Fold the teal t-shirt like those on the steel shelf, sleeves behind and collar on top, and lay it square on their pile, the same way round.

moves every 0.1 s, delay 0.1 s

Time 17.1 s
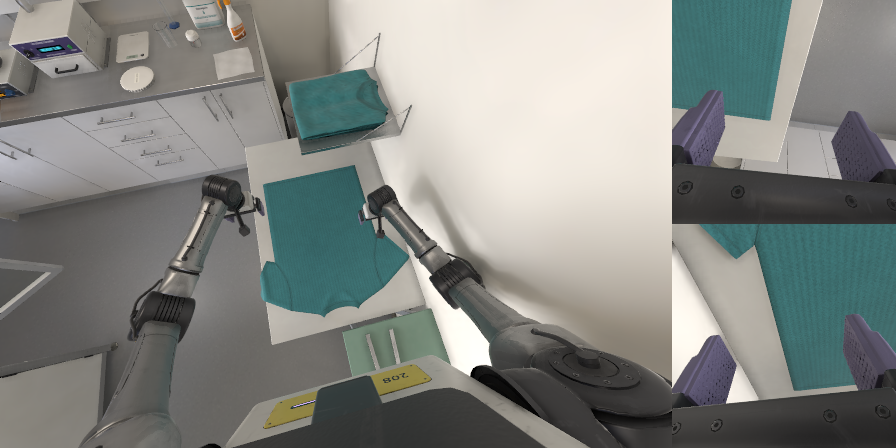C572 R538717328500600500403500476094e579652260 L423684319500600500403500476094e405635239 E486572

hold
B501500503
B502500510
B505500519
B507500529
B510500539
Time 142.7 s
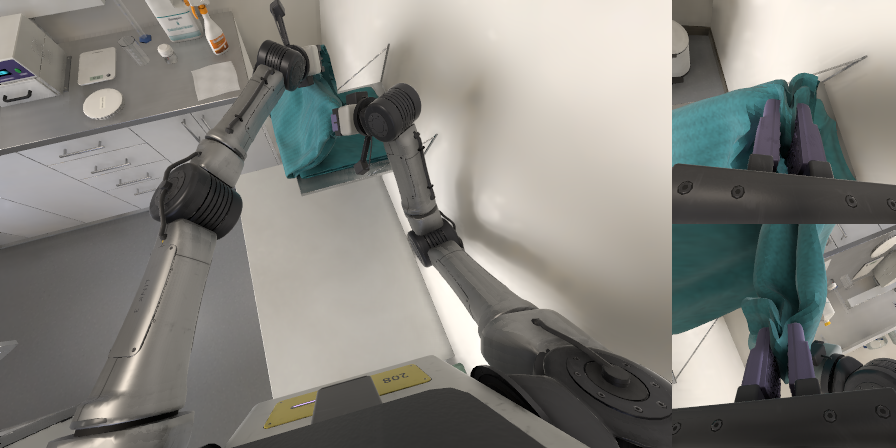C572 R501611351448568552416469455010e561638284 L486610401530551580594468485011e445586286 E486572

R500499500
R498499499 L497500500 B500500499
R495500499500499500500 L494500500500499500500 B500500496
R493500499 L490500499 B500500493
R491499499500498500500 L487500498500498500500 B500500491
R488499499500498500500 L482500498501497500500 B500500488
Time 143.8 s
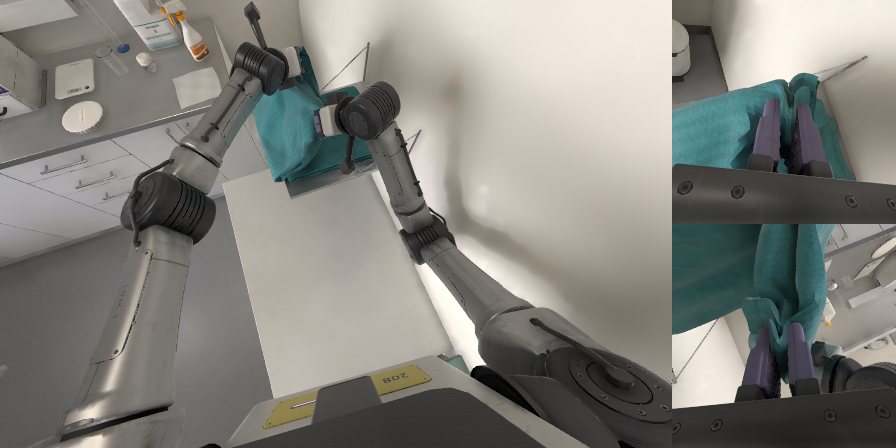C572 R487611350443568546420469448010e554636286 L468609398523551583595468494011e429589283 E486572

R476500496500495500500 L469500493500496500500 B500500478
R476500495500495500500 L467501493500496500500 B500500477
R476499495500495500500 L467500493500495500500 B500500477
R476499494500496500500 L467500491501495500500 B500500477
R476499494500496500500 L467500491501495500500 B500500477
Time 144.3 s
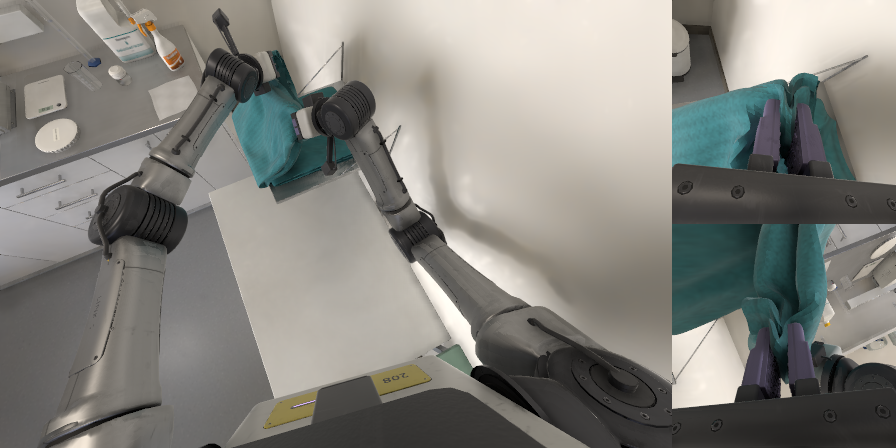C572 R476611347440568542425469442010e547634286 L452610394516551584595468501011e416591278 E486572

R476500494500496500500 L468500491500496500500 B500500477
R477500494500495501500 L470500491500496500500 B500500478
R479499494500496501500 L471500491500496500500 B500500480
R481499493501496500500 L474501491500496501500 B500500481
R482499494501497500500 L477500492501497501500 B500500483
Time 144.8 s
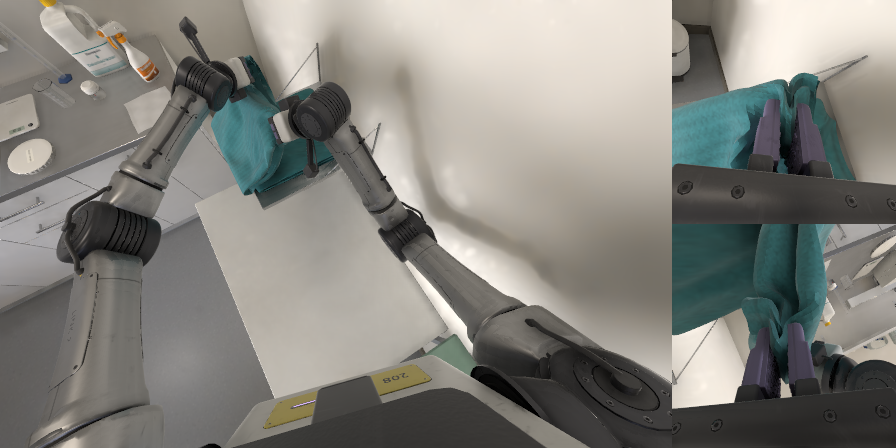C572 R464611344437568537430469436010e541632286 L437610389510552585594468509011e406592273 E486572

R485500495500497500500 L480500492501497500500 B500500485
R487500495 L481500493500497500500 B500500487
R490500496500498500500 L485500495500498500500 B500500489
R492499497 L489500496 B500500492
R495499498500499500500 L493500497501499500500 B500500495
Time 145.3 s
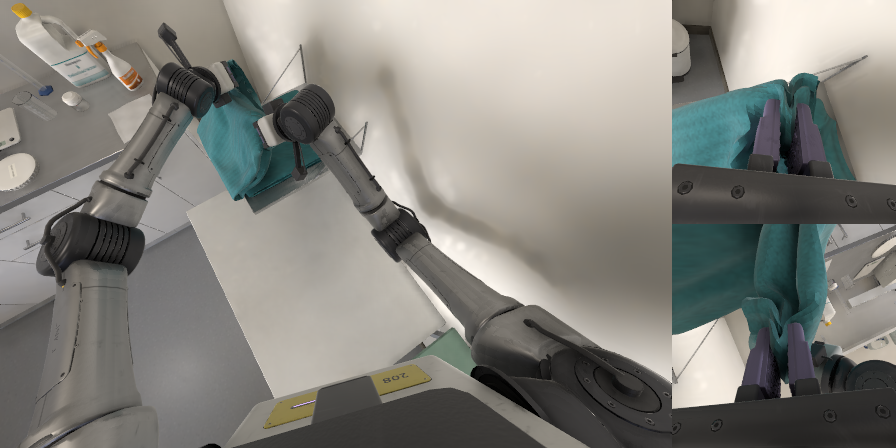C572 R458611342435568534432470433010e537630286 L429610385506552585594468512011e400593269 E486572

hold
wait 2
R500500500 L500500500
hold
R501500500 L500500501
R504502503499502498500 L503502504
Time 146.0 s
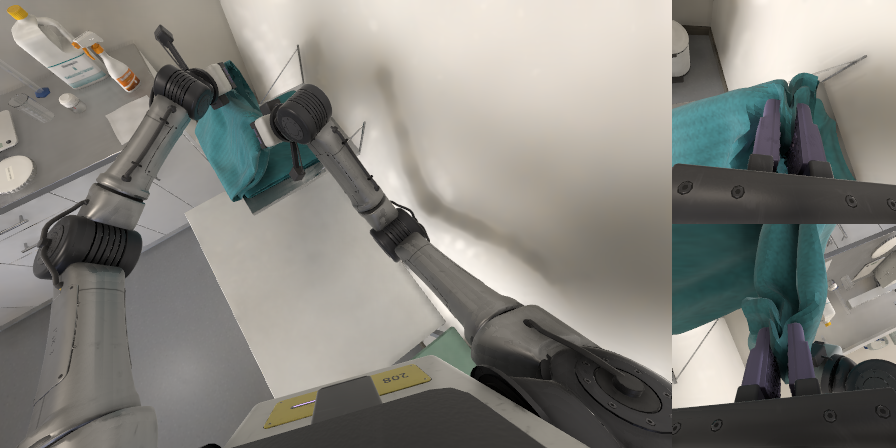C572 R457611342435568534432470433010e537630286 L428610385505551586594468513011e399593268 E486572

R508504507499504496500 L508504507
R513507511499505494500 L512506511501501500500
R516510512498505492500 L514507513
R516511513498506491500 L515508513501501500500
R515510513498506491500 L515507513
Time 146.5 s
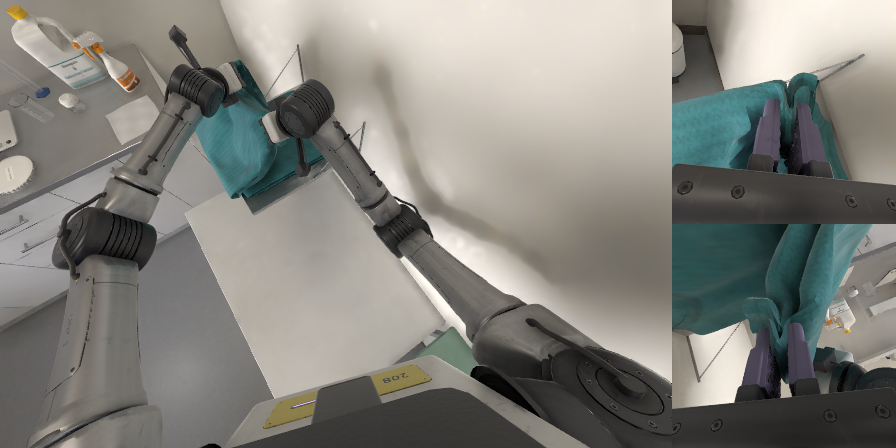C572 R463616347447577537424476440010e539628289 L434613390507551586594468512010e406594273 E486572

R513508511498505492500 L513507511501501500500
R511506509498504494500 L510505508
R506504504499502497500 L505503504501500500500
R502501501500501499500
hold
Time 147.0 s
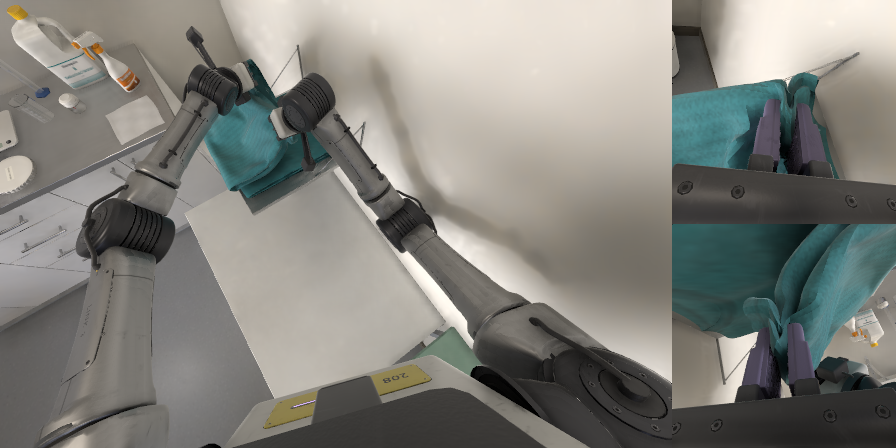C572 R468618351456582538419482445010e540627291 L439615394507550586594468511010e412594275 E486572

L500500500
hold
Re492503494
Re483506488
Re479507485
Re482505487
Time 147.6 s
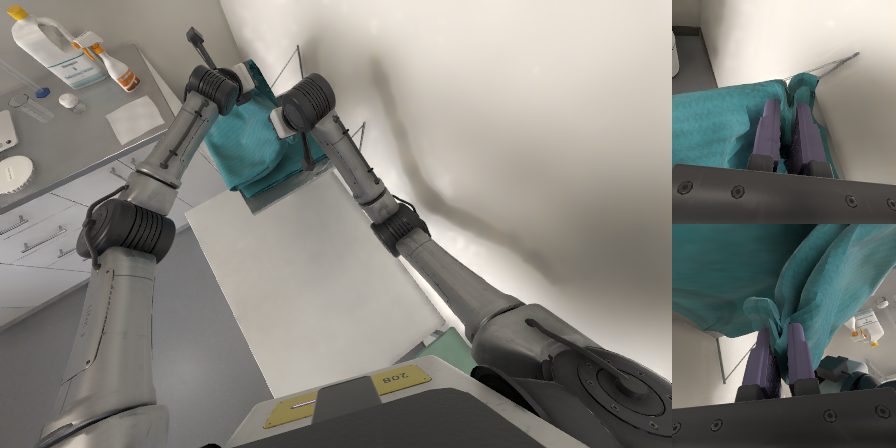C572 R468618351456582537419482445010e535628287 L439615394507550586594468511010e412594275 E486572

hold
hold
hold
hold
R503502502500501498500 L503502503
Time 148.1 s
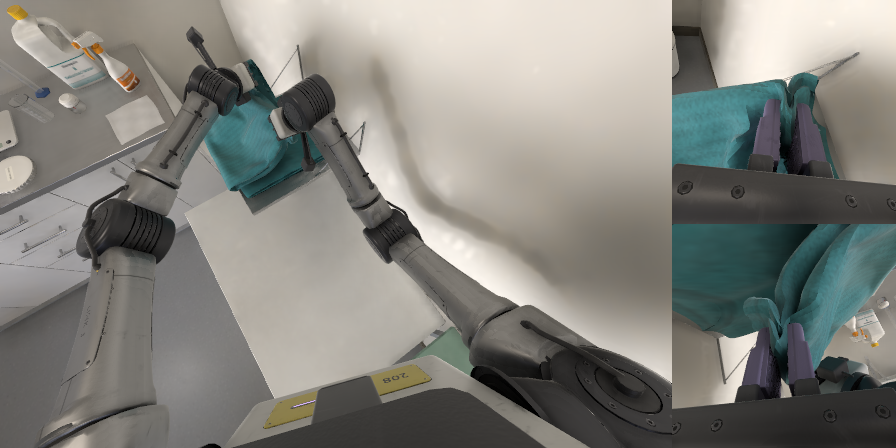C572 R468618351456582538419482445010e532629285 L439615394507550586594468511010e412594275 E486572

R507505504501502495500 L506505505501501499500
R510508506501503494500 L509506506
R510509506500503494500 L509508506
R511510507500503492500 L511509508
R513511508500503491500 L513509509501501500500
